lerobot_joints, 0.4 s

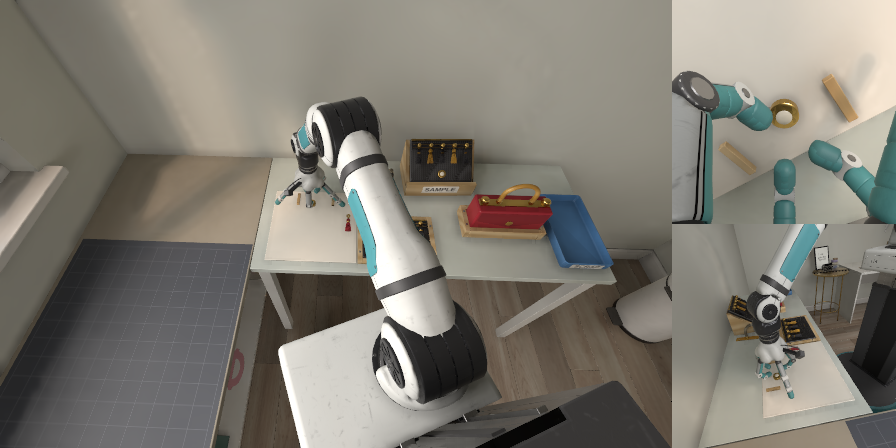R joints 0 65 73 0 42 23, 699 5 44, 0 0 -100, 93 -38 0, 39, tips 0 -27 133, 112 -36 129, 16 22 133, -16 23 133, -111 -36 131. Torso joints 750. Camera 10 163 924, 52 -19 -83, -34 -94 0
{"j1.pos": -0.5, "j2.pos": 65.1, "j3.pos": 72.8, "j4.pos": -0.2, "j5.pos": 42.0, "j6.pos": 22.8, "grip.pos": 25, "thumb_x.pos": 0.0, "thumb_y.pos": -27.3, "thumb_z.pos": 132.8, "index_x.pos": 112.5, "index_y.pos": -36.4, "index_z.pos": 129.1, "middle_x.pos": 16.4, "middle_y.pos": 22.2, "middle_z.pos": 132.5, "ring_x.pos": -15.8, "ring_y.pos": 22.8, "ring_z.pos": 132.5, "little_x.pos": -111.4, "little_y.pos": -36.2, "little_z.pos": 130.6, "t1.pos": 750.1}

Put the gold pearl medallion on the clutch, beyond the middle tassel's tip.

{"j1.pos": -0.4, "j2.pos": 68.3, "j3.pos": 70.8, "j4.pos": -0.2, "j5.pos": 40.8, "j6.pos": 22.8, "grip.pos": 25, "thumb_x.pos": 0.0, "thumb_y.pos": -27.7, "thumb_z.pos": 132.4, "index_x.pos": 112.8, "index_y.pos": -36.6, "index_z.pos": 128.9, "middle_x.pos": 16.3, "middle_y.pos": 22.1, "middle_z.pos": 132.6, "ring_x.pos": -15.7, "ring_y.pos": 22.7, "ring_z.pos": 132.6, "little_x.pos": -113.6, "little_y.pos": -36.9, "little_z.pos": 128.3, "t1.pos": 750.1}
